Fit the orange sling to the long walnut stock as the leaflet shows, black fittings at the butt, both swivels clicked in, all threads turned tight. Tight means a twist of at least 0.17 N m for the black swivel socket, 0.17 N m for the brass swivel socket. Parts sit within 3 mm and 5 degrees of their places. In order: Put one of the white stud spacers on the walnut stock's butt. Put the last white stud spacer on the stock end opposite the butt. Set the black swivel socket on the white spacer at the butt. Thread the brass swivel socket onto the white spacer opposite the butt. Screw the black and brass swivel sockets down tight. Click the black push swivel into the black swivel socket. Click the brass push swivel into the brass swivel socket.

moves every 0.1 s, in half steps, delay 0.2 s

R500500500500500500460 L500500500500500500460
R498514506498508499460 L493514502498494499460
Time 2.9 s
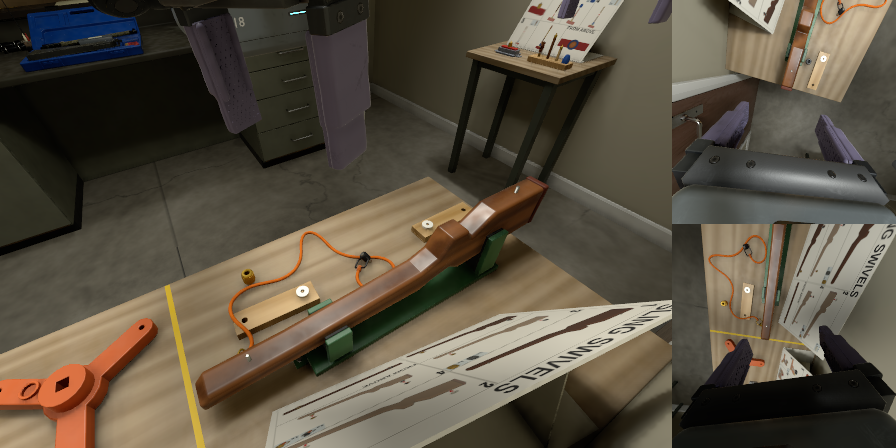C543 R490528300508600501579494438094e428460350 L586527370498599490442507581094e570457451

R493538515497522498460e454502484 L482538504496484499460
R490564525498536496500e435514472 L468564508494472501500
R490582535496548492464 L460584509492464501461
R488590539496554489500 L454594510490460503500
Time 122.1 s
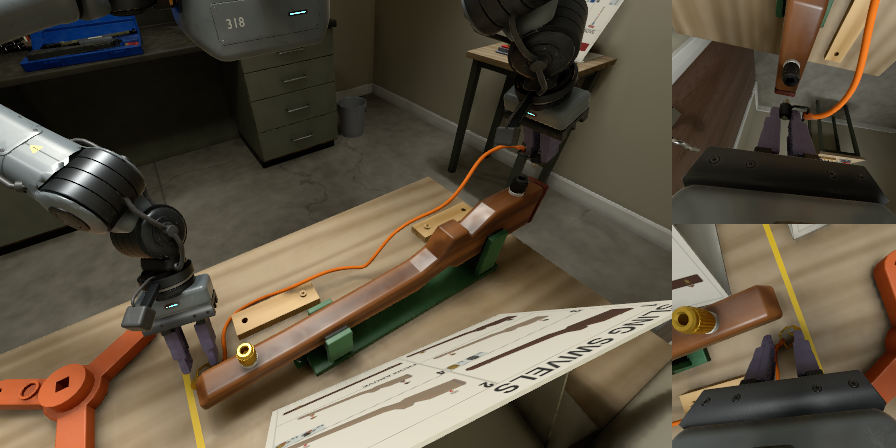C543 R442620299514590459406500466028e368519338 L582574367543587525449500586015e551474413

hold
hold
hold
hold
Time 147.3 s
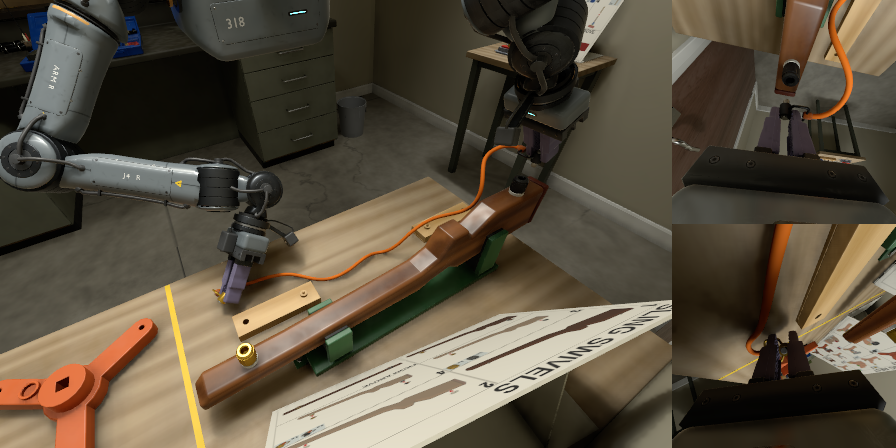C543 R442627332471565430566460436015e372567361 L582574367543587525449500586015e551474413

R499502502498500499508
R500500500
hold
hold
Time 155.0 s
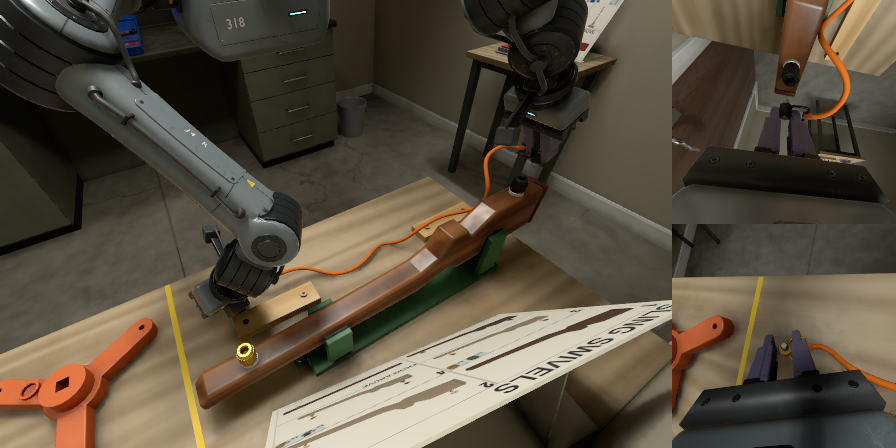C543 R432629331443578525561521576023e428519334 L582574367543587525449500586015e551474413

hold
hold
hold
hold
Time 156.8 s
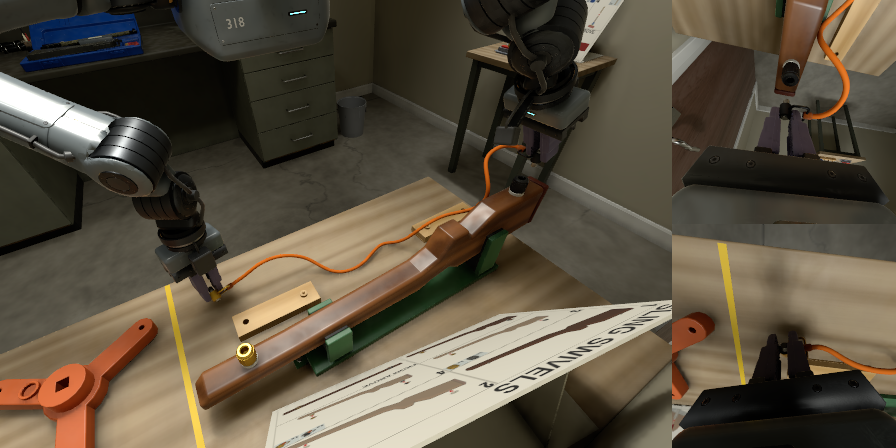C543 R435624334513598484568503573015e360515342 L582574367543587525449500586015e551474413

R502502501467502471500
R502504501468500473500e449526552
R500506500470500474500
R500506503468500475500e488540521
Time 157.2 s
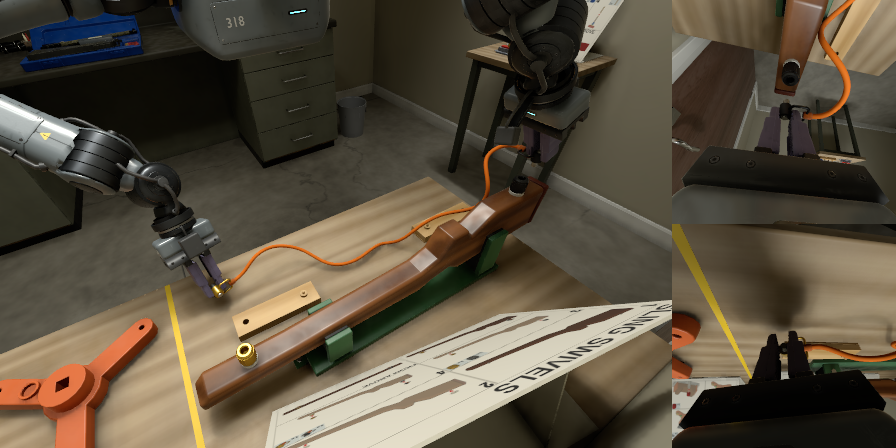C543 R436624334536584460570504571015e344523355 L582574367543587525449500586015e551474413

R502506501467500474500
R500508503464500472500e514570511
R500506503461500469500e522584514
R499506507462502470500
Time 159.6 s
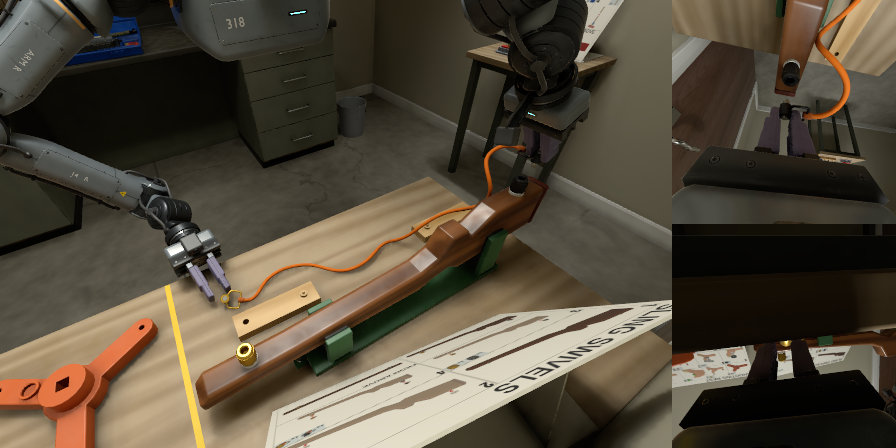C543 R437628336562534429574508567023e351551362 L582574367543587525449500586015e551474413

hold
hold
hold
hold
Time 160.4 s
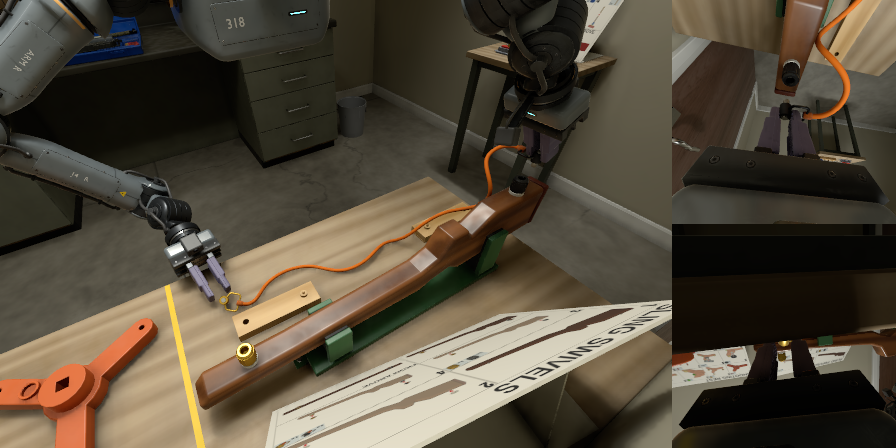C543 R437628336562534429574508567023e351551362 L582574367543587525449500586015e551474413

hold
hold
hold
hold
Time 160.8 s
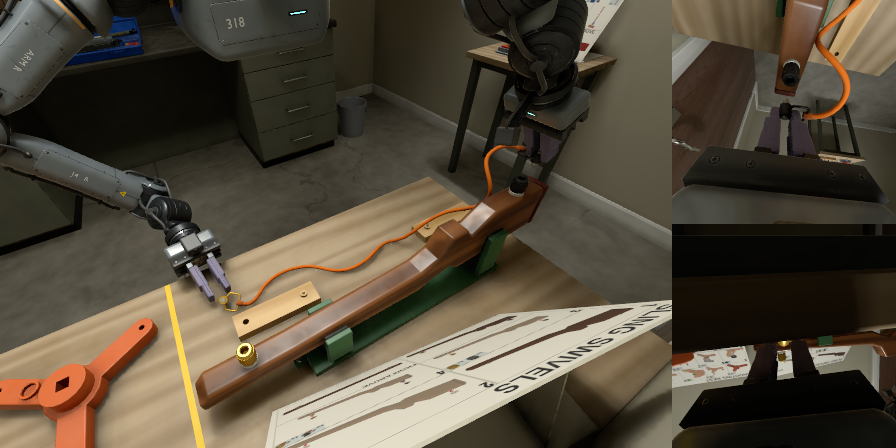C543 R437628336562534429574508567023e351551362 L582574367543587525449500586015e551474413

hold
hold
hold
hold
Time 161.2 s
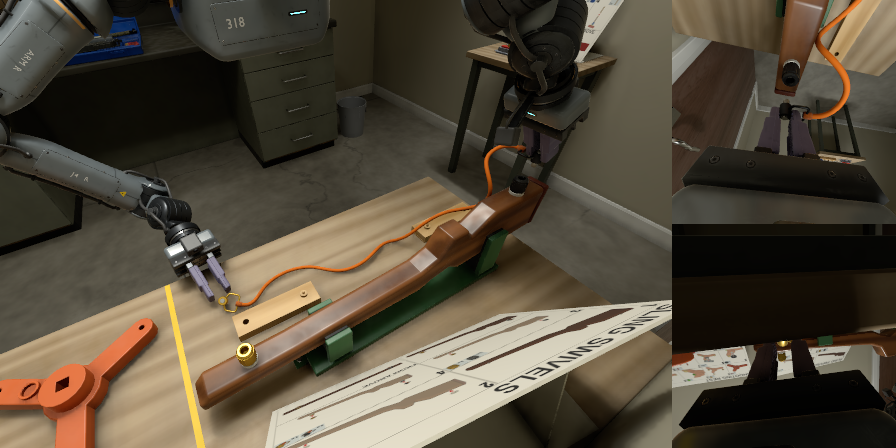C543 R437628336562534429574508567023e351550362 L582574367543587525449500586015e551474413

hold
hold
hold
hold
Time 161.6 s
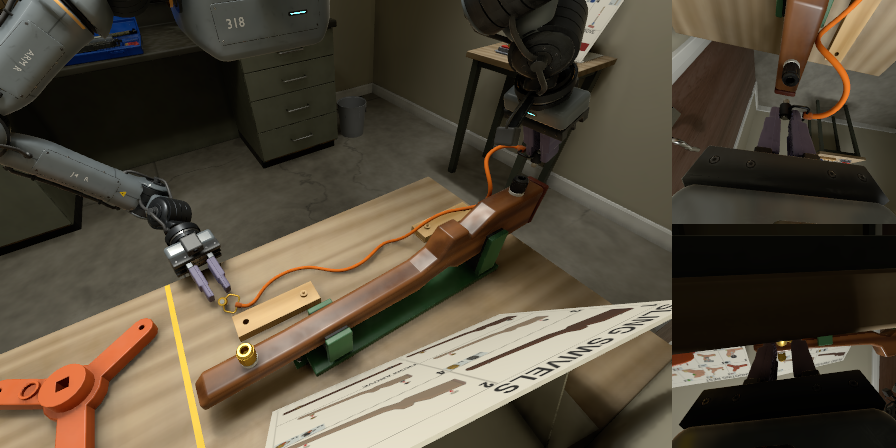C543 R437628336562534429574508567023e351551362 L582574367543587525449500586015e551474413

hold
hold
hold
hold
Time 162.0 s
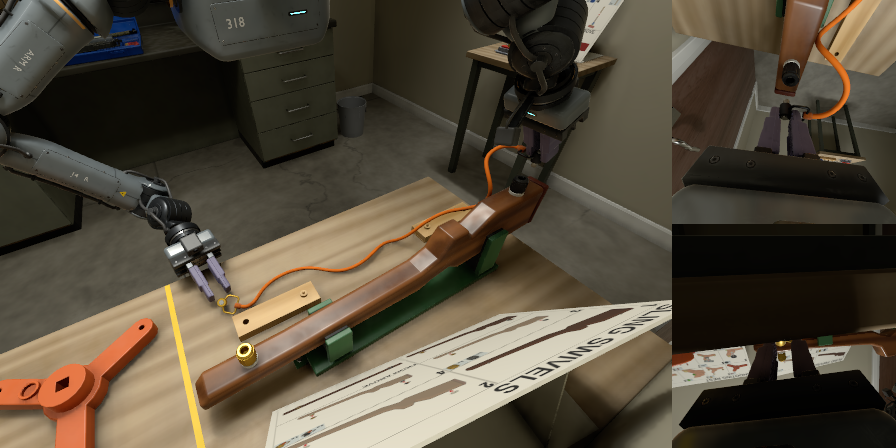C543 R437628336562534429574508567023e351551362 L582574367543587525449500586015e551474413

hold
hold
hold
hold
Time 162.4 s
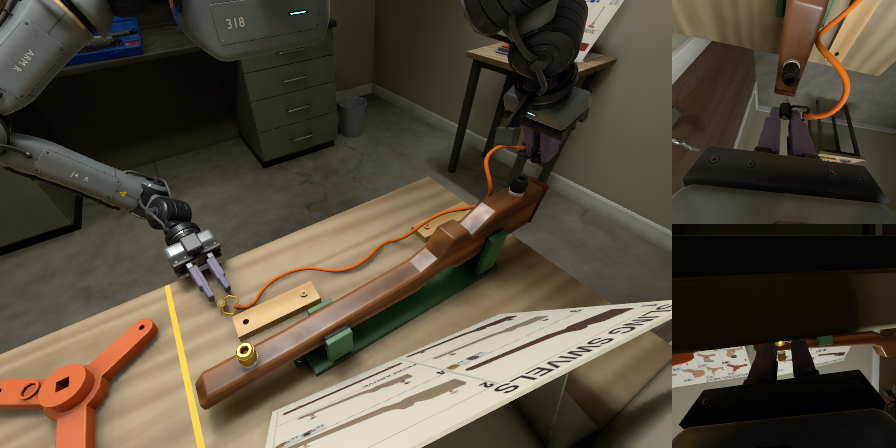C543 R437628336562534429574508567023e351550362 L582574367543587525449500586015e551474413

hold
hold
hold
hold
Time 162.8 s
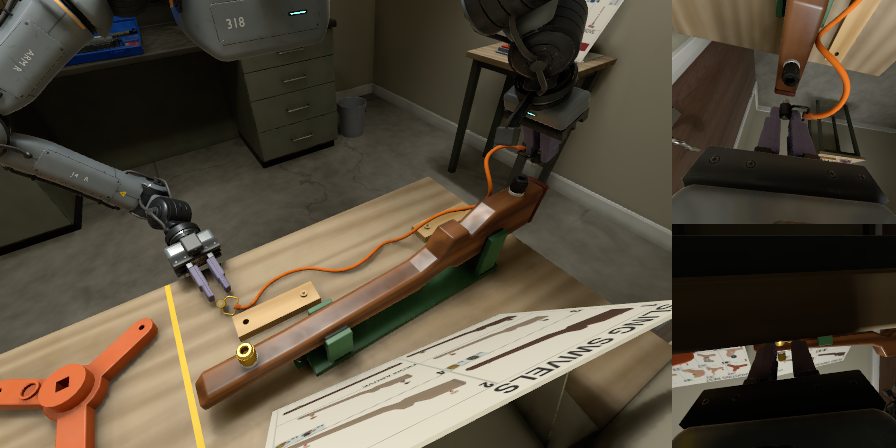C543 R437628336562534429574508567023e351551362 L582574367543587525449500586015e551474413

hold
hold
hold
hold
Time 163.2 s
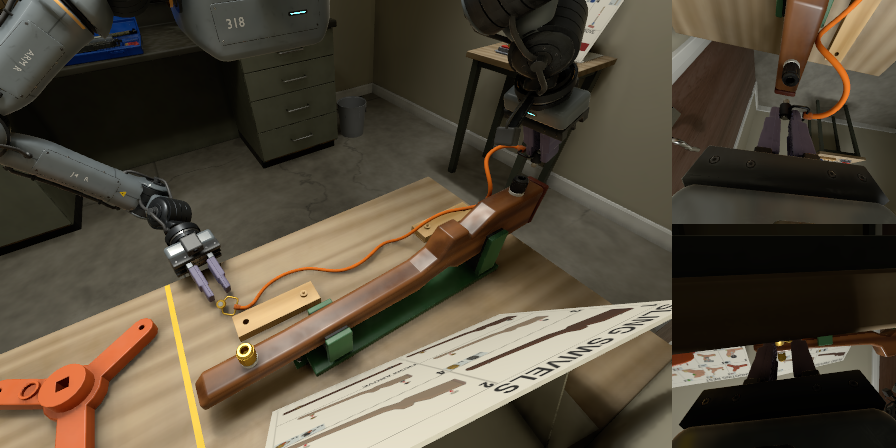C543 R437628336562534429574508567023e351550362 L582574367543587525449500586015e551474413

hold
hold
hold
hold
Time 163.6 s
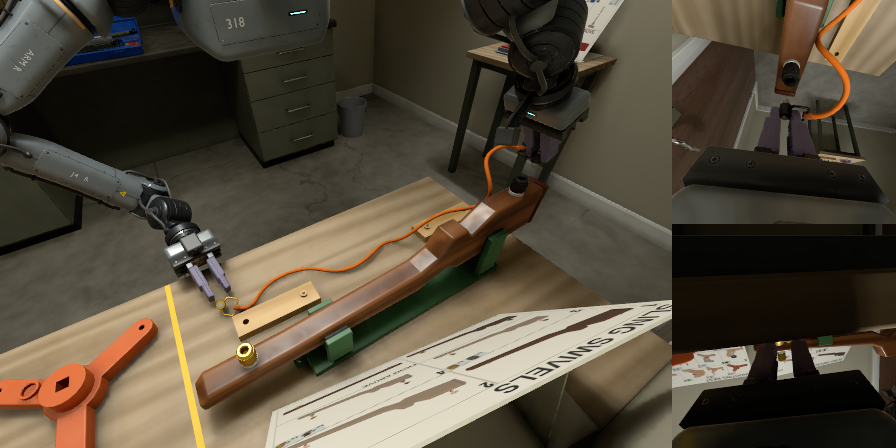C543 R437628336562534429574508567023e351551362 L582574367543587525449500586015e551474413

hold
hold
hold
hold
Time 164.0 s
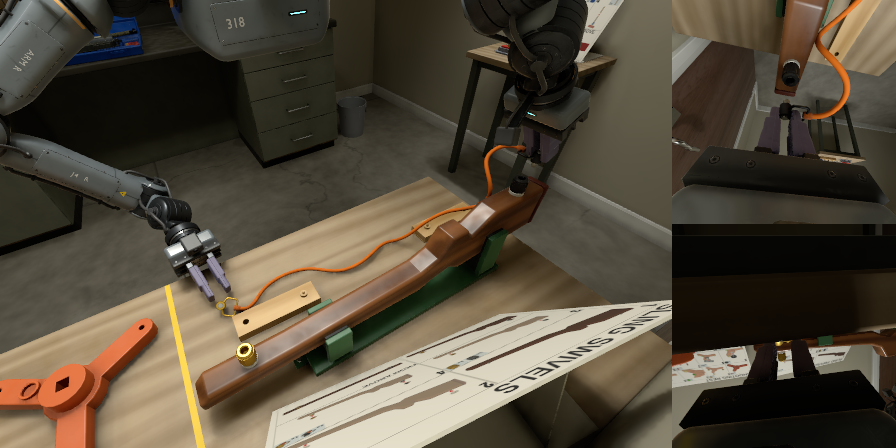C543 R437628336562534429574508567023e351550362 L582574367543587525449500586015e551474413

hold
hold
hold
hold
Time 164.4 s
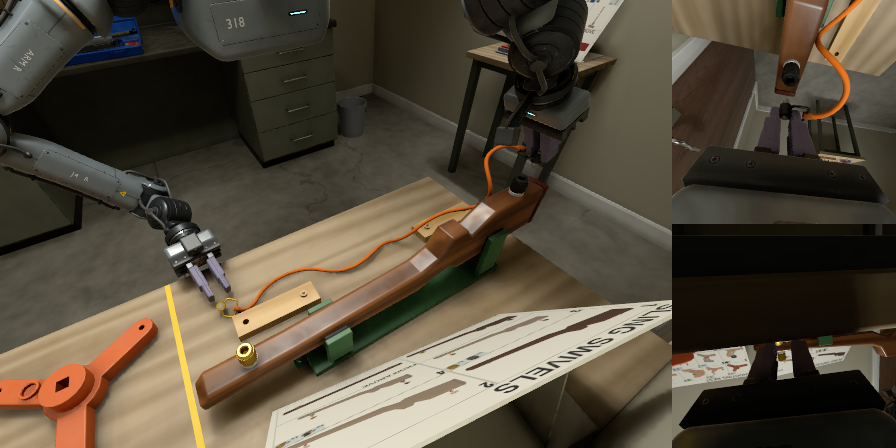C543 R437628336562534429574508567023e351550362 L582574367543587525449500586015e551474413

hold
hold
hold
hold
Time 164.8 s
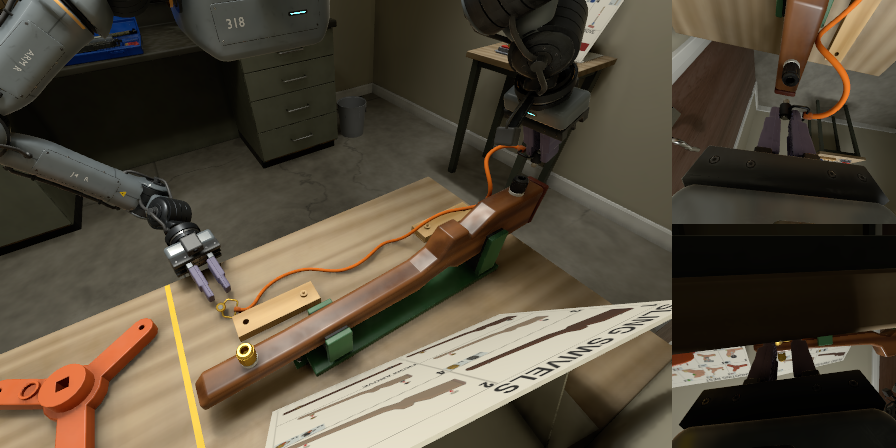C543 R437628336562534429574508567023e351550362 L582574367543587525449500586015e551474413

hold
hold
hold
hold
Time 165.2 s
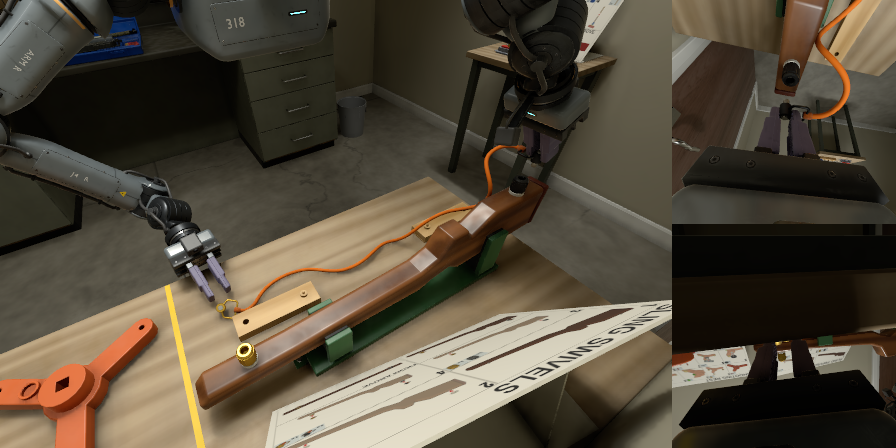C543 R437628336562534429574508567023e351550362 L582574367543587525449500586015e551474413

hold
hold
hold
hold
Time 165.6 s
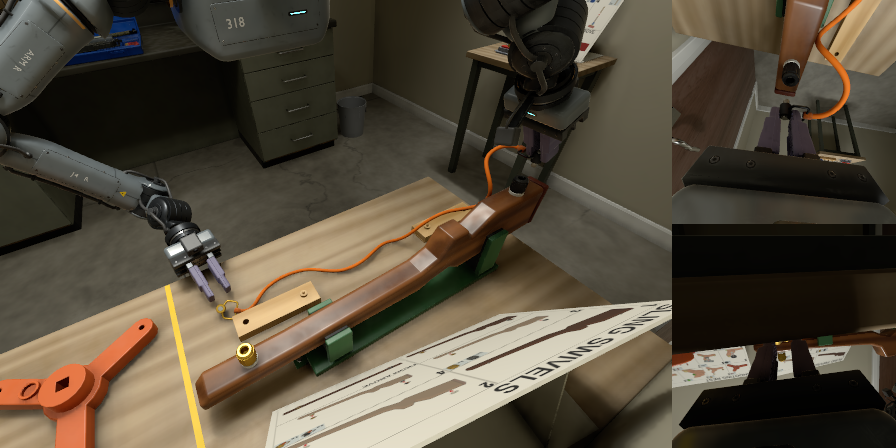C543 R437628336562534429574508567023e351550362 L582574367543587525449500586015e551474413

hold
hold
hold
hold
hold
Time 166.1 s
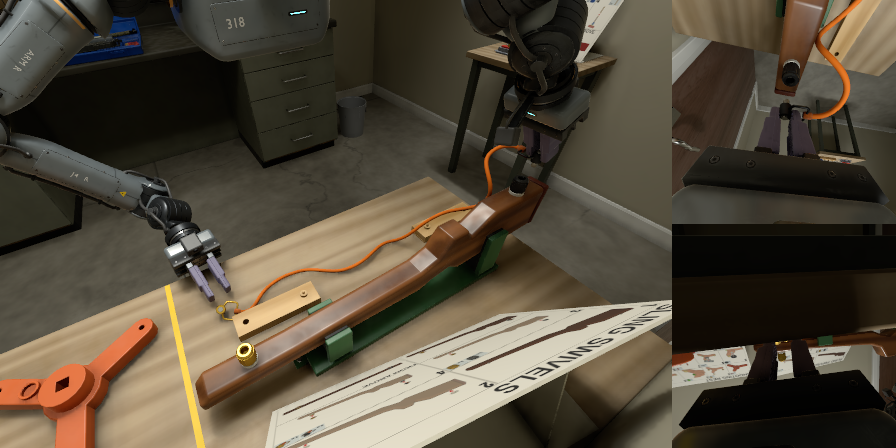C543 R437628336562534429574508567023e351550362 L582574367543587525449500586015e551474413

hold
hold
hold
R500498500
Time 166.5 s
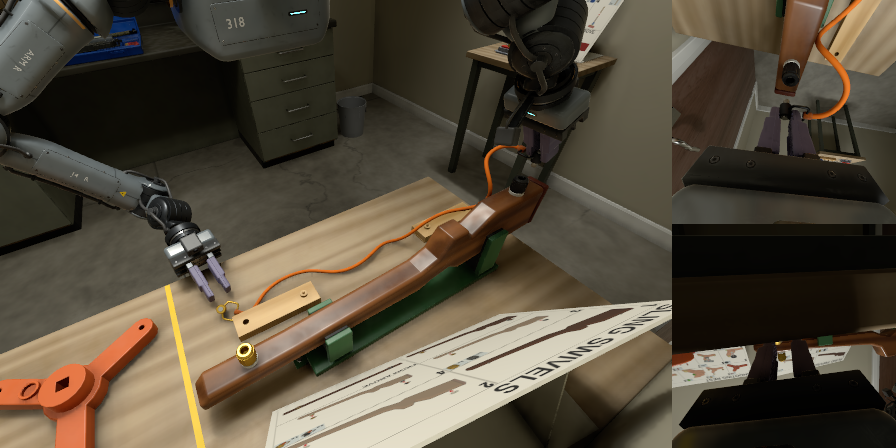C543 R437628336562534429574508567023e351550362 L582574367543587525449500586015e551474413

R499488502
R499478502501498506500
R500478497503494522500
R501484493504488541500
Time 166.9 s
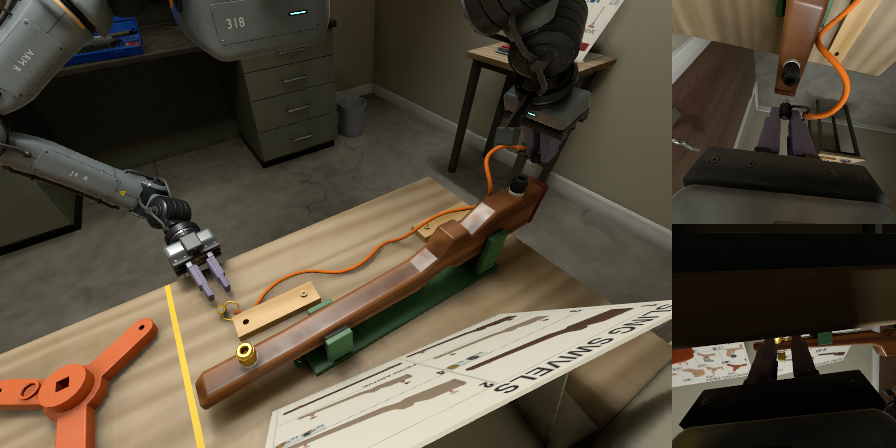C543 R436627336562534429574508567023e351550362 L582574367543587525449500586015e551474413

R503486492506480551500
R504486495510476556500
R502486494509474553500
R502486494510472549500
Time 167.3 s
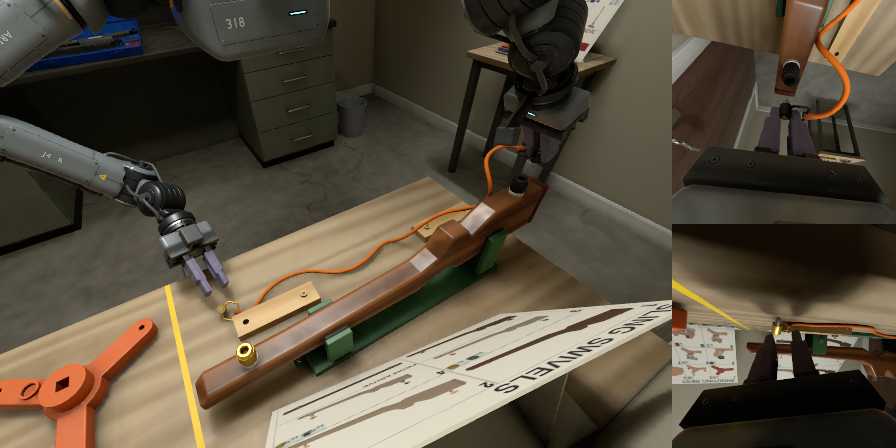C543 R437622335555555437560527576023e343534360 L582574367543587525449500586015e551474413

R502490494509470547500
R503492492506466548500
R503496492503462548500
R502498491500458548500
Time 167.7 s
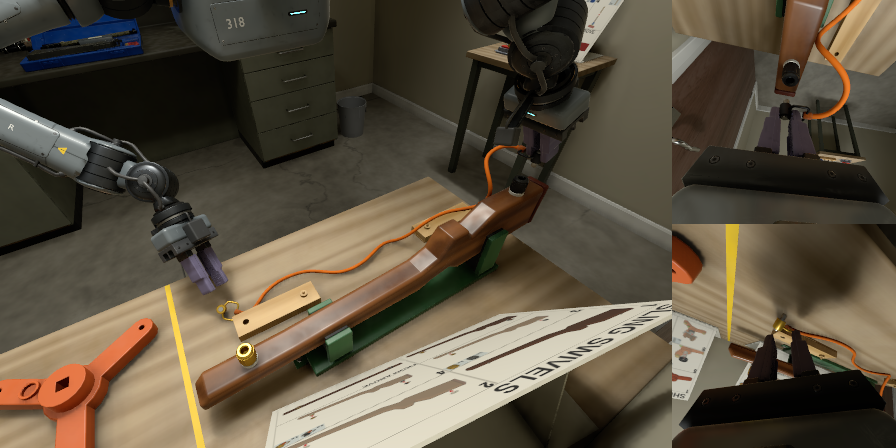C543 R438620334542576451528541587023e342524359 L582574367543587525449500586015e551474413

R505500491501456547500
R506500489503456545500
R506500489504454544500
R505502491507452543500
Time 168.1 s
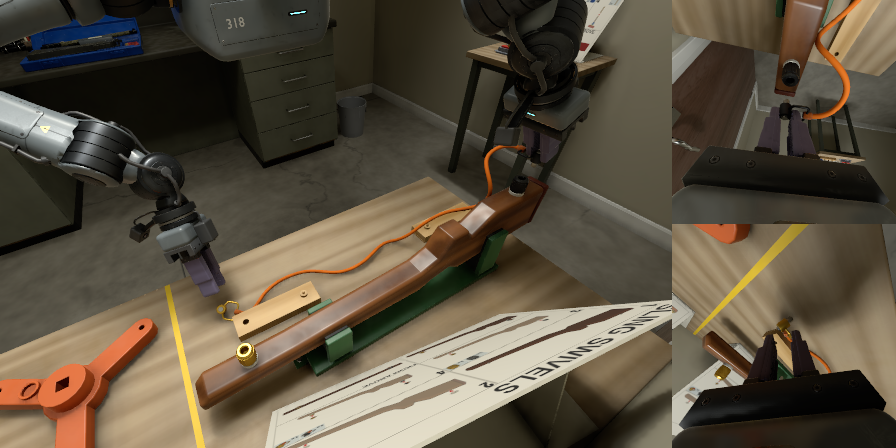C543 R438619332526588462483543589023e351525350 L582574367543587525449500586015e551474413

R506502489510452543500
R507502491512450540500e579492455
R509502492515450540500e576492458
R508500493516450538500e578486462
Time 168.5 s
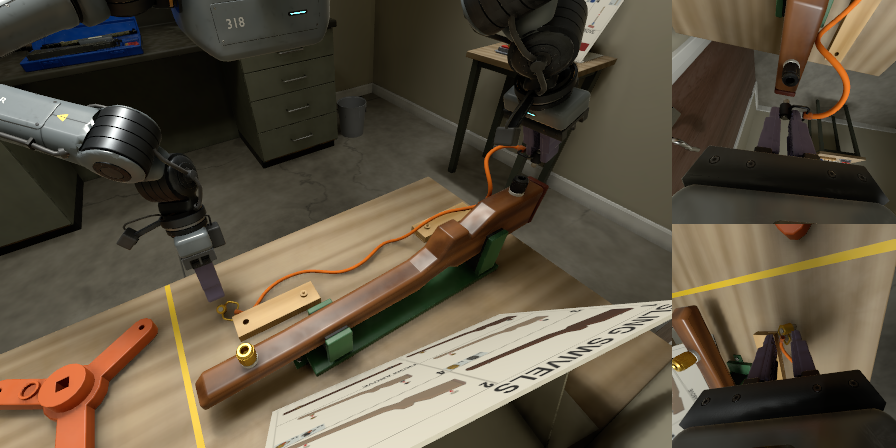C543 R439619329511595471445530578023e362525342 L582574367543587525449500586015e551474413

R509500495519448535500e584468464
R506500492520448533500e590448466
R505498491524450531500e592444473
R506496489525450530500e590456482
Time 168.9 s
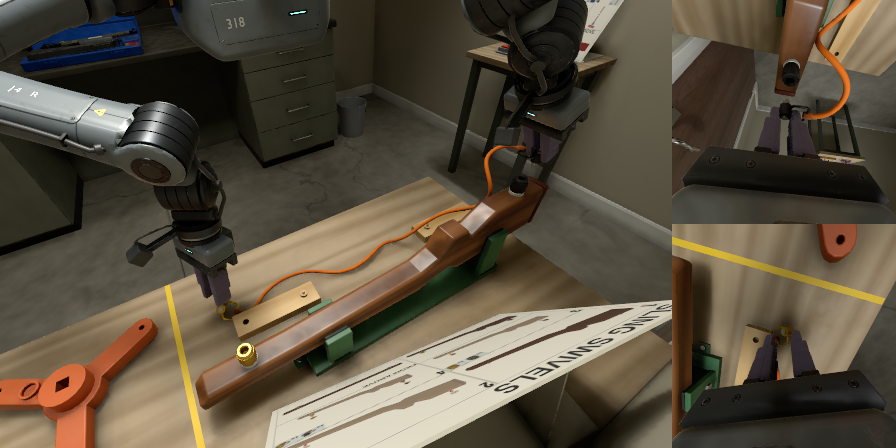C543 R441619328493598483414503551023e379521334 L582574367543587525449500586015e551474413

R505496491523456526500e577474489
R504498495519466518500e558478494
R502498497513480510500
R502498497505492504500
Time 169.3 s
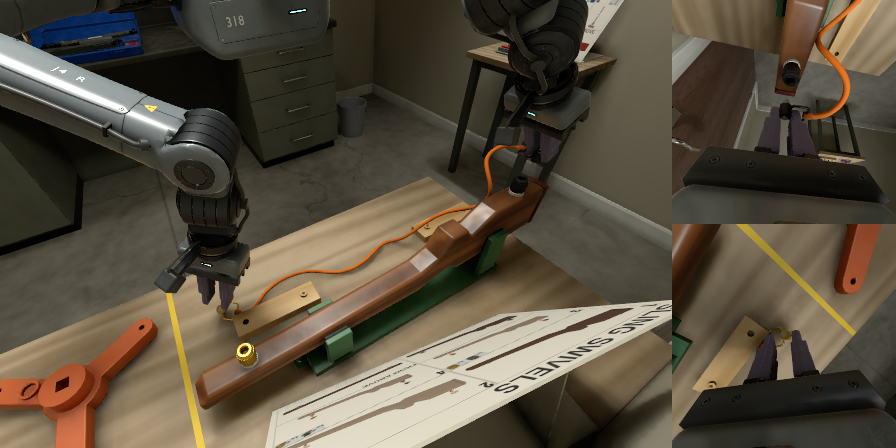C543 R442618325474596495404474510023e401510330 L582574367543587525449500586015e551475413

hold
hold
hold
R498512499503502502500
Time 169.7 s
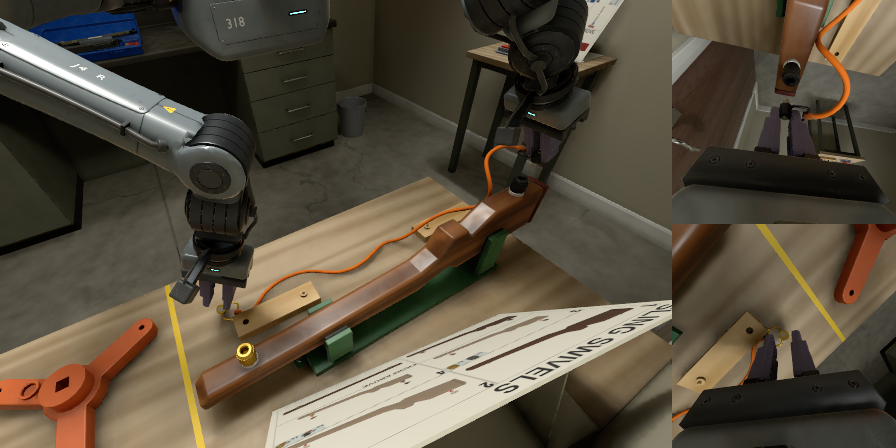C543 R442618325471596497404471503023e403510330 L582574367543587525449500586015e551474413

R494524498508504503500e517508498
R493526499508502503500e516510500
R494522498505500504500
R494522501
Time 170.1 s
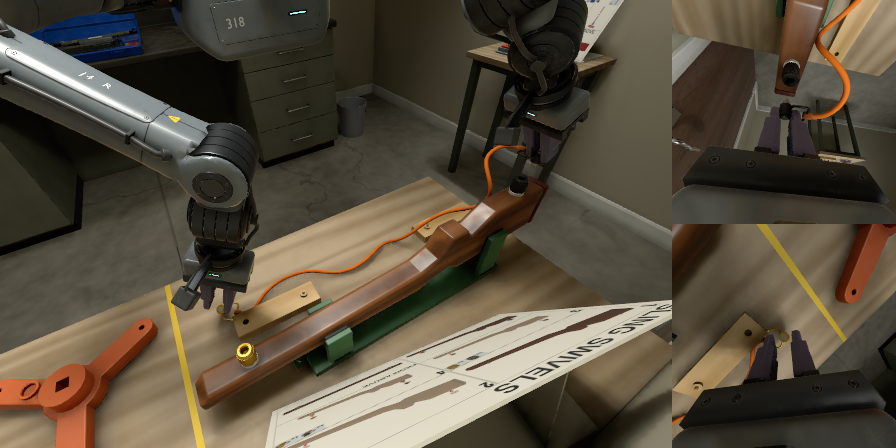C543 R441621325469595500405469504023e405511330 L582574367543587525449500586015e551474413

R492522501
R493520499
R493518499
R497510500
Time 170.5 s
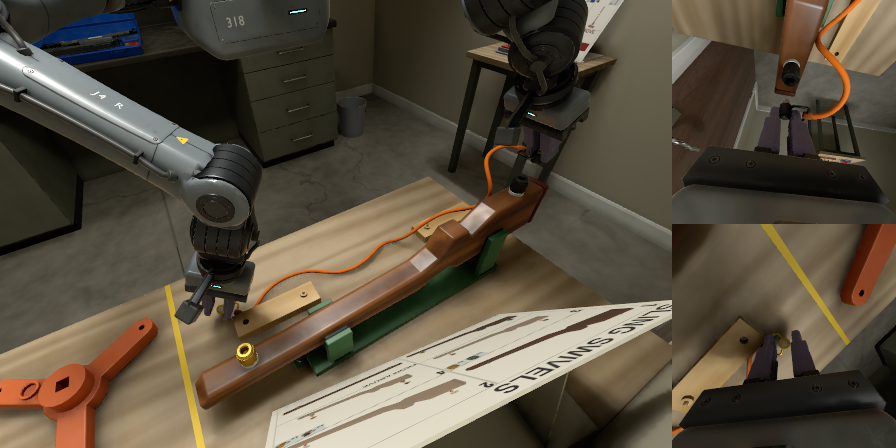C543 R439626325468595502405468503023e406514330 L582574367543587525449500586015e551474412

hold
R500500500
hold
R500500500500502500477
hold
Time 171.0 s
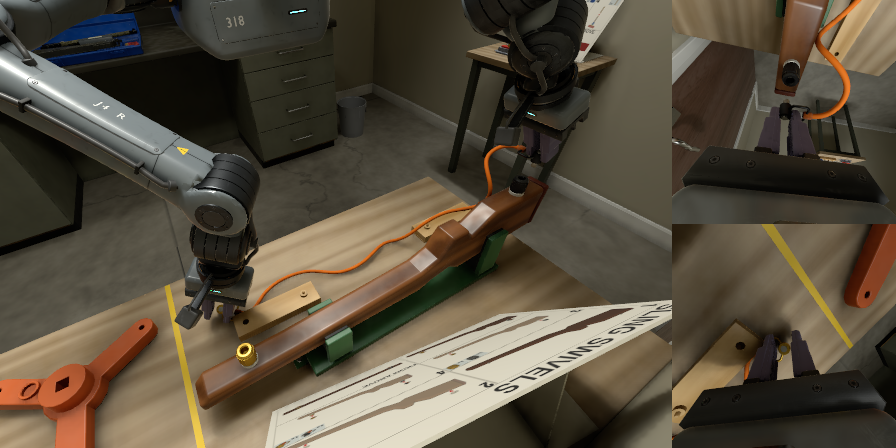C543 R439628325468595502405468503023e406515330 L582574367543587525449500586015e551474412

hold
hold
hold
hold
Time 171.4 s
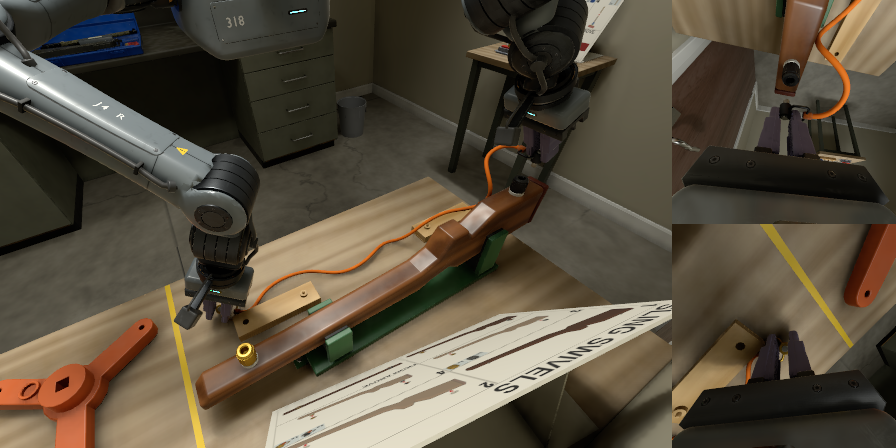C543 R439628325468595502405468504015e406515330 L582574367543587525449500586015e551474412

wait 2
R500488500501498498500
R500474500502496497500
R502464497508482493500
R507460495514466485500
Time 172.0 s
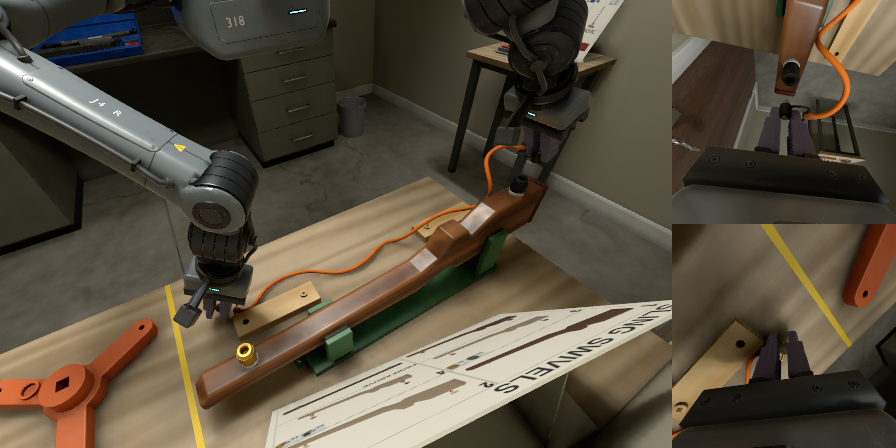C543 R439626325469595502405469503015e405515330 L582574367543587525449500586015e551474412

R514456483518454481500
R521454470518446476500
R527454463518444474500
R525456461515444474500
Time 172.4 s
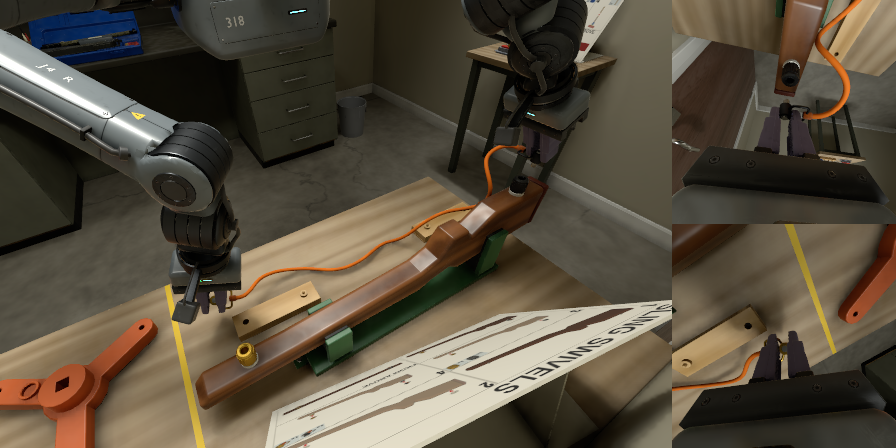C543 R442616321481598506407484467015e396506330 L582574367543587525449500586015e551474412

R525454461511442473500e475468506
R527454463509442472500e482468506
R527454463508442471500e475486506
R527454463505442471500e476498504
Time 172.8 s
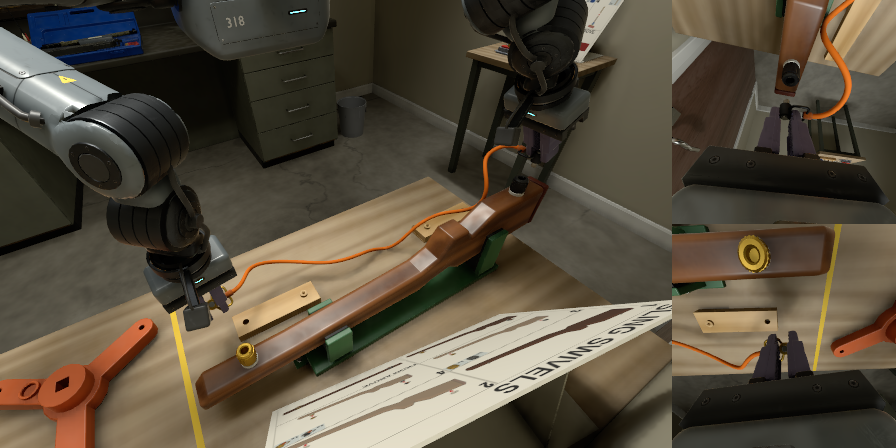C543 R448605313498599511430507429015e391500332 L582574367543587525449500586015e551474413

R525454461502444471500
R528454461499444469500
R527454463497442468500
R524456463495444468500
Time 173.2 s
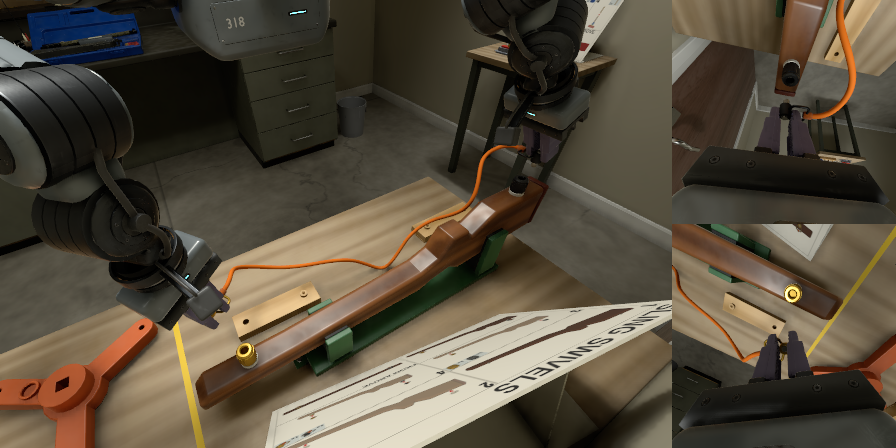C543 R454595304515598516470520407015e387498332 L582574367543587525449500586015e551474413

R523468467492446468500
R521484473489446466500
R516506482487446465500
R509524489487450467500
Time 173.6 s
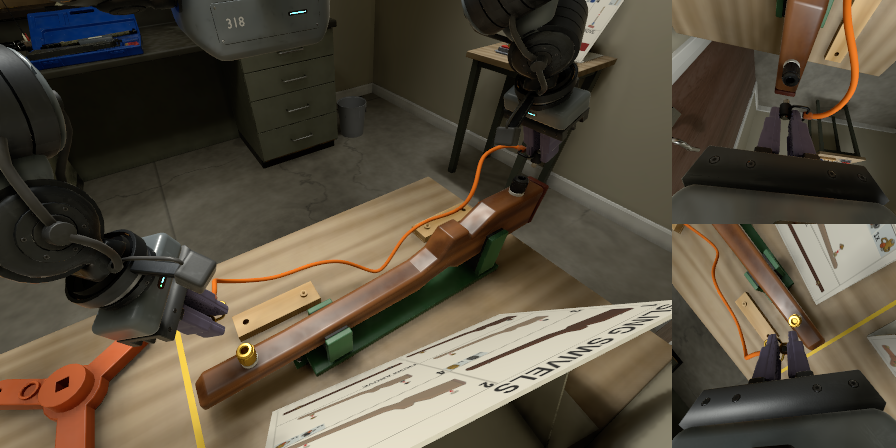C543 R460588297531593521516516403015e386496333 L582574367543587525449500586015e551474413

R507528495488460473500
R506526499490472480500
R503516500493486489500
hold
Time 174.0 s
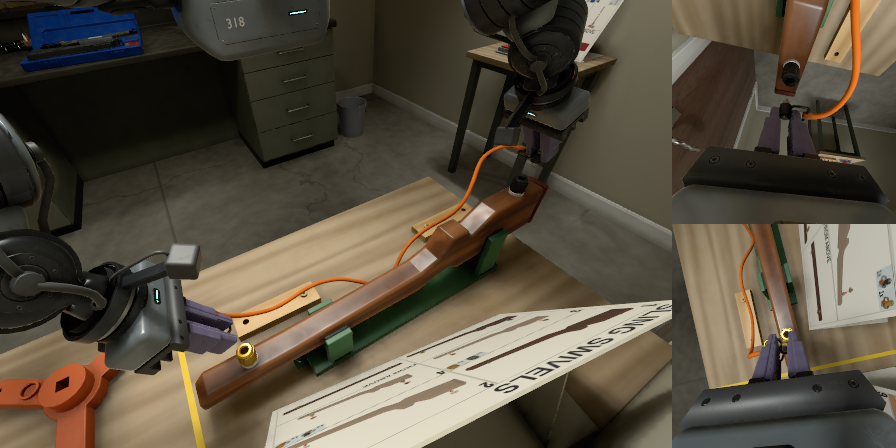C543 R461593296543587525548502412015e385501333 L582574367543587525449500586015e551474413

R498500499500500500500
hold
hold
hold
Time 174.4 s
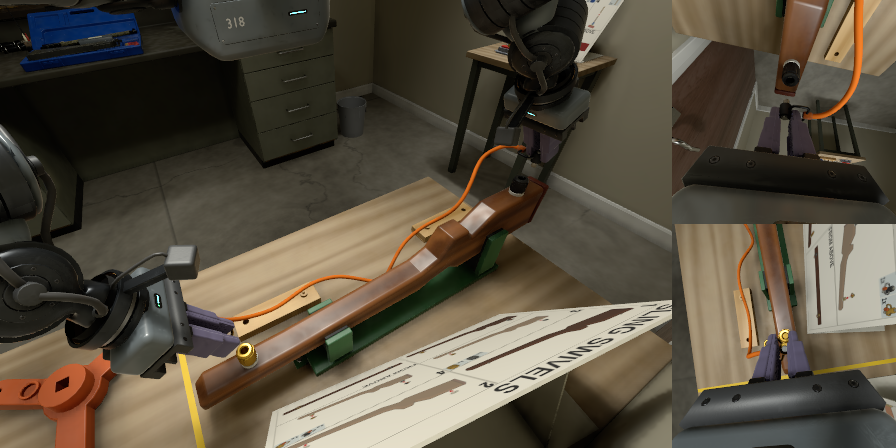C543 R461594295544586525549500413015e384501333 L582574367543587525449500586015e551474413

hold
hold
hold
hold
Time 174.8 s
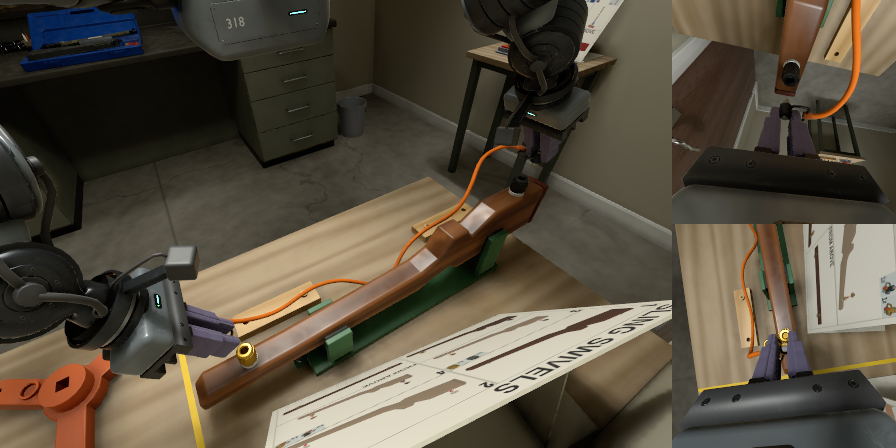C543 R461594296544586525549500413015e384501333 L582574367543587525449500586015e551474413

hold
hold
hold
hold
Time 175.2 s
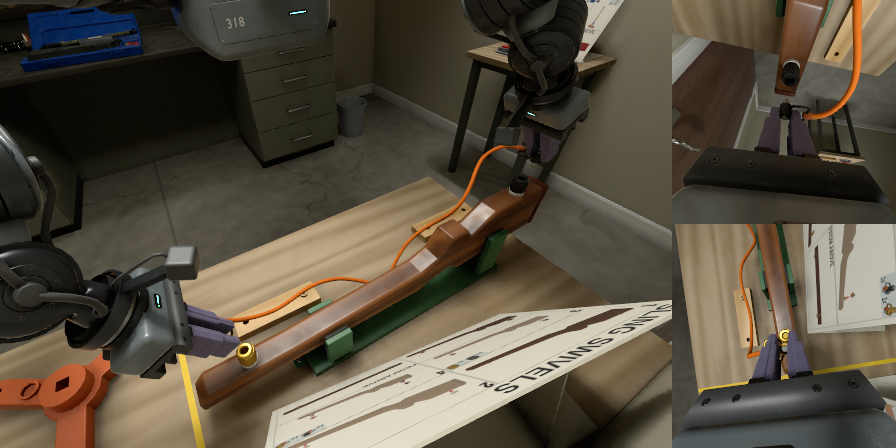C543 R461594296544586525549500413015e384501333 L582574367543587525449500586015e551474413

hold
hold
hold
R502500501 L498500499
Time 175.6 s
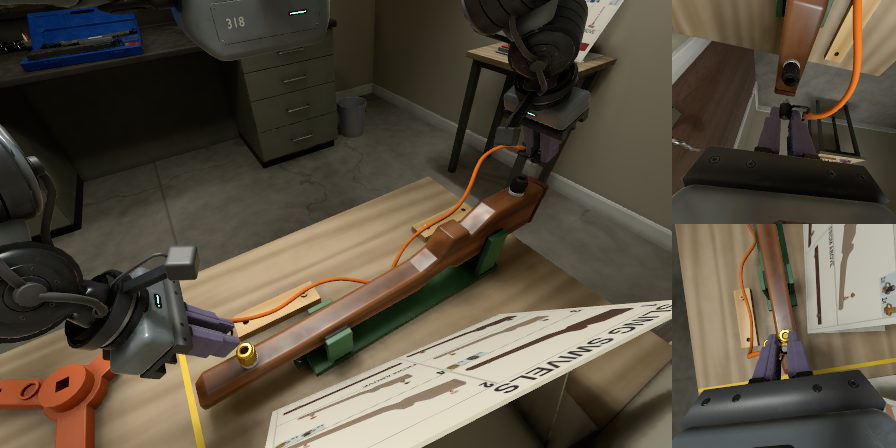C543 R461594296544586525549500413015e384501333 L582574367543587525449500586015e551474413

R505502504 L495502496
R509504505501500498500 L491504495502502501500
R509504505 L491504495
R509502505500498497500 L492504494
R509502505 L491504493
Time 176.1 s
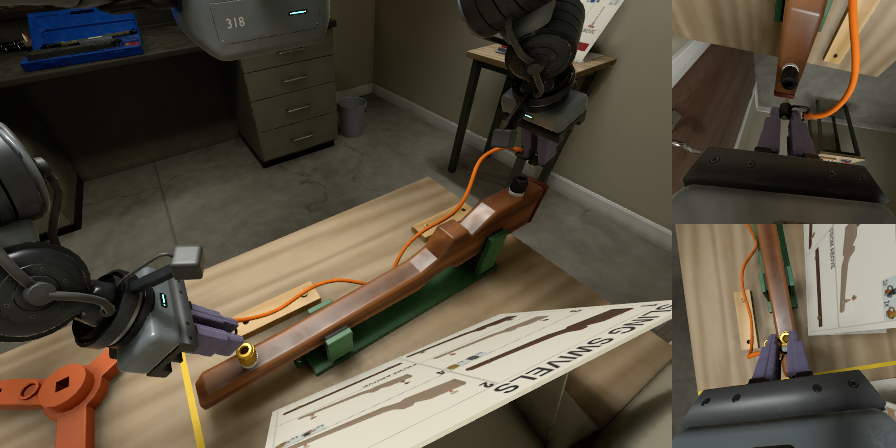C543 R463595296544586525549500413015e385502332 L581575366543587526449499586015e550475412

R508504503501500498500 L489504494
R509504505 L491504495499502502500
R506506505501500498500 L495506496
R505508504 L497508498
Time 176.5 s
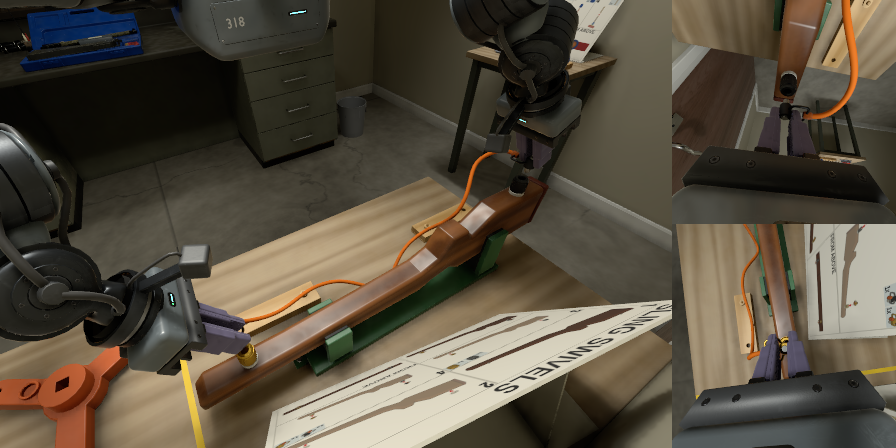C543 R464596297545585526550500413015e385503332 L579576365542587525450499587015e549476411

R504508501 L494510498
R503508500 L497510498
R502510501 L501510498
R500510500 L500510500
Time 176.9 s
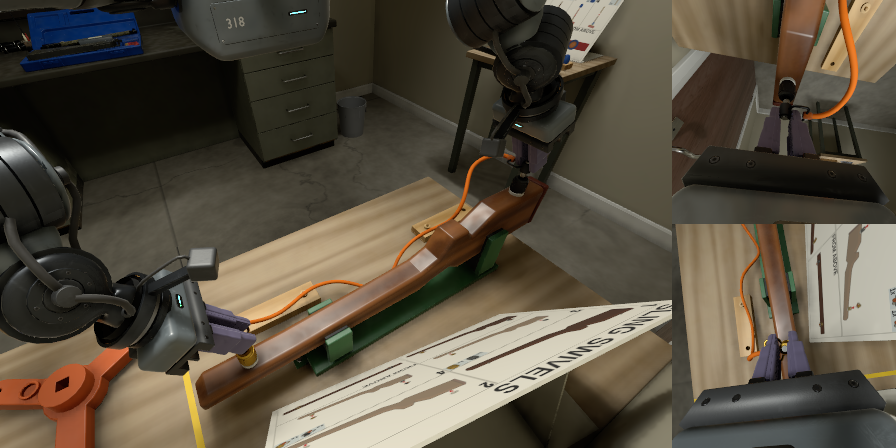C543 R465597298546585526550500413015e386504332 L578578365542587525450499587015e549477410

R500506500
L500502500
hold
hold
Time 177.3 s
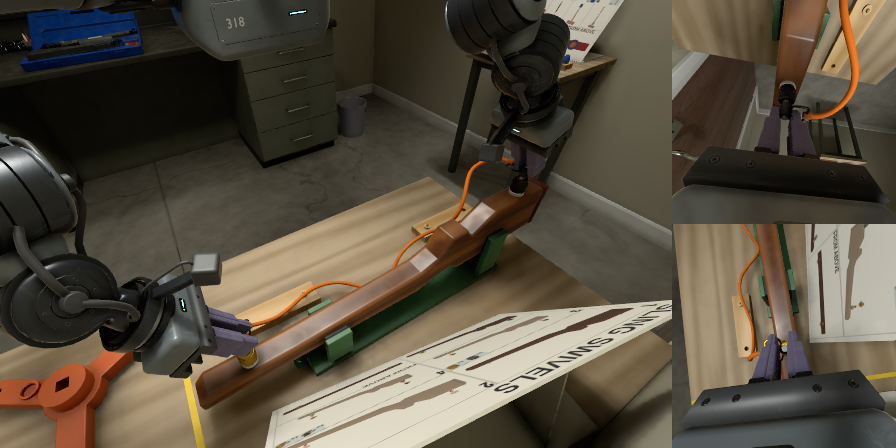C543 R465599298546585526550500413015e386505332 L578579365542587525450500587015e549478410

R500506500 L500506500
R500514500 L500512500
R500516500 L500516500
R500518500 L500516500
R500522500 L500522500
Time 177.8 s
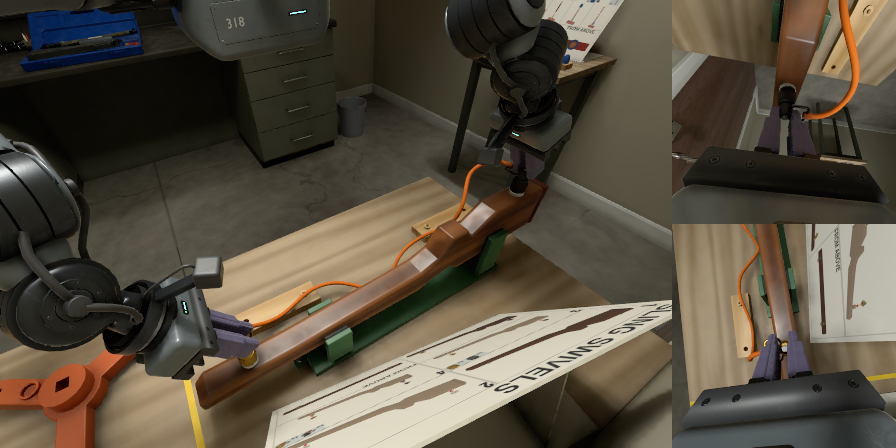C543 R465600298546585527550500413015e387505332 L578581365542587525450500587015e549479409

R499526502 L500524500
R500524500 L500524500
hold
R500518500
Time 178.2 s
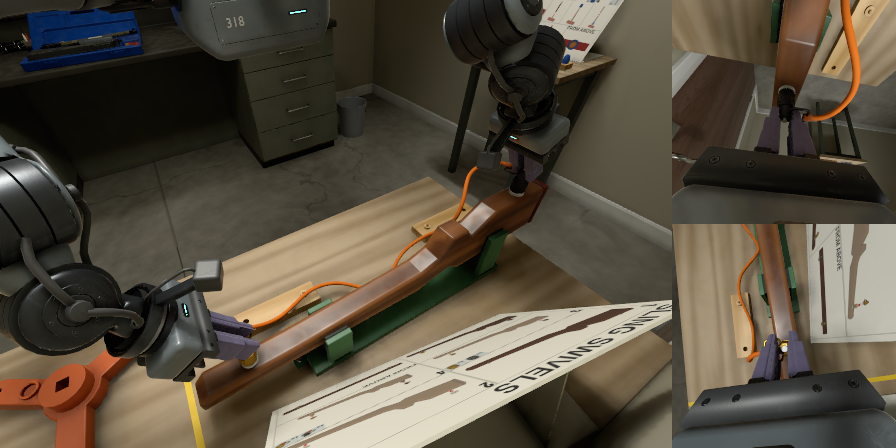C543 R465601298546585527550500413016e387506332 L578582365543587526450499586015e549480409

hold
L500518500
R500510500 L500512500
R500504500 L500504500
R500500500 L500498500
R500496500 L501494498
R501494498
